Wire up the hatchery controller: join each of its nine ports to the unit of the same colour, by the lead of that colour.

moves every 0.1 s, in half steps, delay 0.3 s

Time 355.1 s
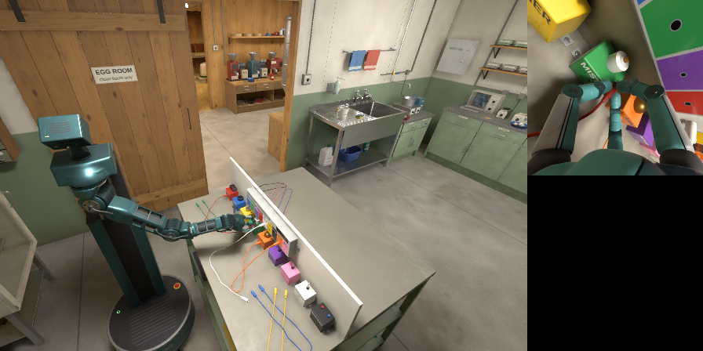C534 R492751495572556540566458438011t500486651i510506650m487507652e397720455

R497510497
Rm499500500
Ri497498499
R498504499
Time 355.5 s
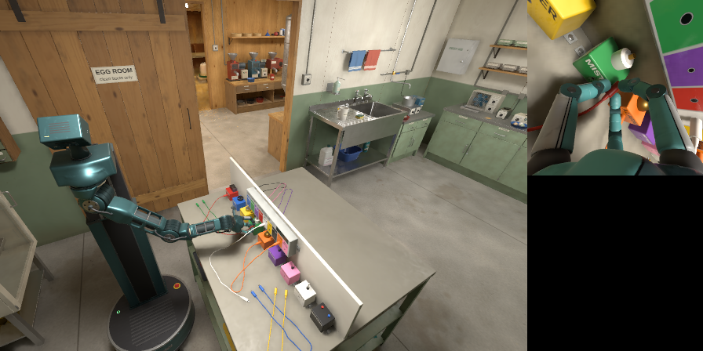C534 R491752494572557539566459438015t500484652i513507651m486508652e396722454

Ri496497498
Ri495497498
Ri494497497
Rt500501501i499500500m501499500
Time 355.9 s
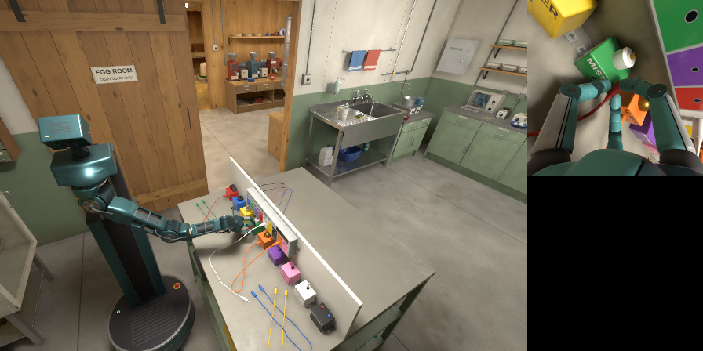C534 R491753494572557539567459438016t500484651i514508652m486508652e396722454

R498502499t500503501i501501501m503498501
hold
Rt500505500m504498500
R500500500t500501500m501499500
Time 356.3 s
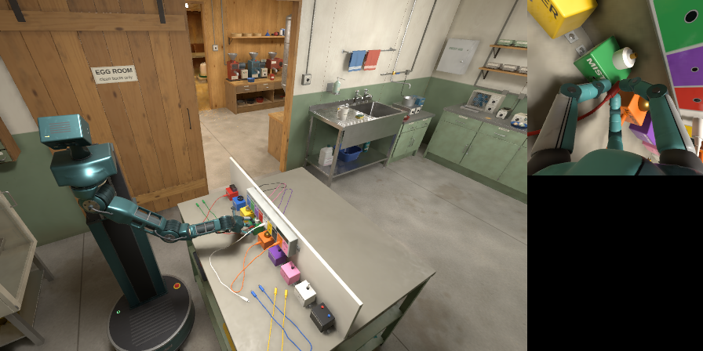C534 R491753494572557539567459438016t500484652i514508652m486508652e396722454

R500498500t500506497i491495496m509495495
R498496499t500511494i483490491m516491490
R495492496t500511494i485491491
R491492495i487493493
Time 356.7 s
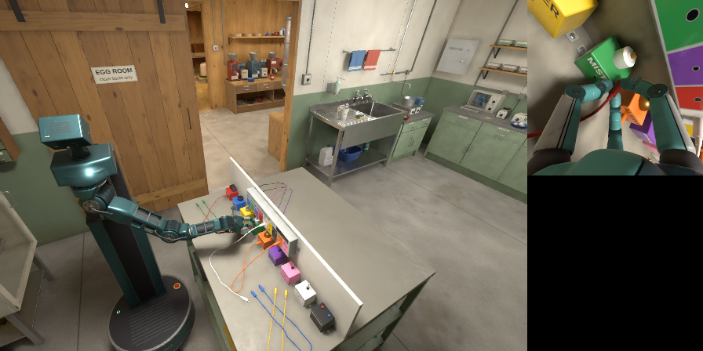C534 R491753494572557539567459438014t500486653i516509653m488507653e396722454

R482488490
R473486485
R463490479
R460498479
